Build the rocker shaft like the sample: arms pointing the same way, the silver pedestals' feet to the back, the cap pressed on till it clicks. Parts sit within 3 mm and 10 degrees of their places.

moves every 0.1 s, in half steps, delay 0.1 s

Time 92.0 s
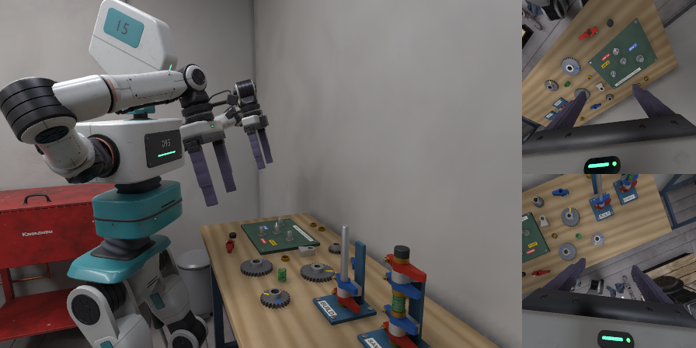C511 R478548434523597494477500403110e415497380 L502548536524597494523500597110e475505610

B506500505
B507500506
B508500507
B509500508
B509500508
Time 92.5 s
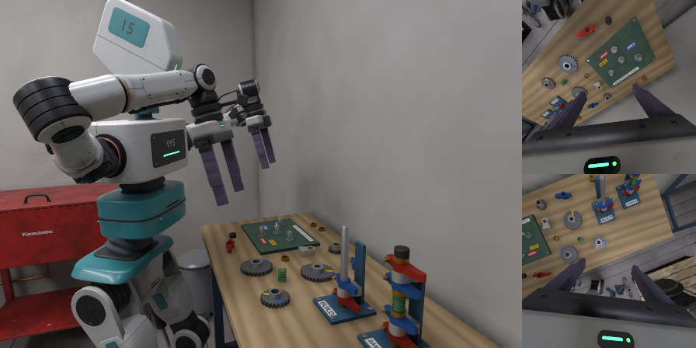C511 R483548435524597495479500402110e422497380 L506548537524597495521500598110e477505612

B509500509
B510500509
B510500509
B510500509
B510500509
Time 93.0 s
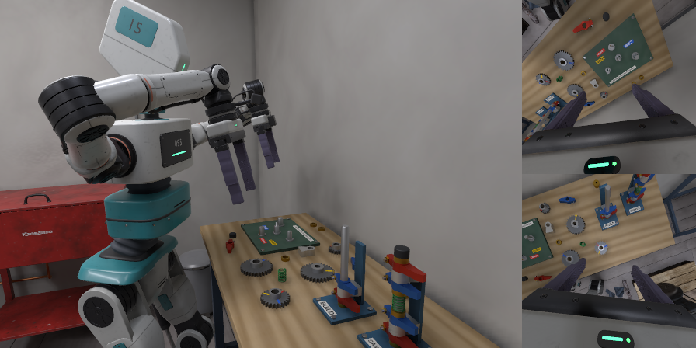C511 R491548437524597496482500402110e432497380 L510548540524597495518500598110e478505613

B511500509
B510500509
B510500509
B509501509
B509501508
